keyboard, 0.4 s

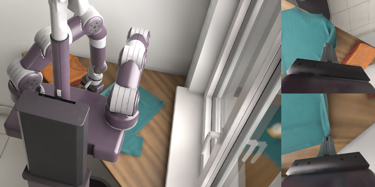R 110 1546 1416, -19 97 14, -77 -23 60, 3. L -70 1469 1183, -18 98 -4, -77 -11 63, 1. Base. Camera 1604, 9 76 64, 99 -12 0

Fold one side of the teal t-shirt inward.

R> d13 f4 s11 i3 j4 x3 L> d36 f17 s28 k1 j5 x1
